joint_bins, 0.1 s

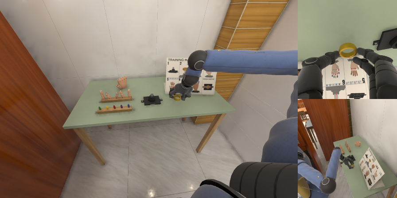R joints 113 70 -110 133 -81 -25 92, 664 -441 71, 50 -17 -85, 48 87 10, 44, tips 0 -34 176, 15 37 178, -15 28 177. Torso joints 495. Base. Head -18 39. Camera 134 -35 562, 73 -24 -64, -32 -95 0

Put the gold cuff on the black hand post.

137 119 120 127 135 133 128 48 128 128 128 128 128 128 128 128 128 127 128 128 128 128 128
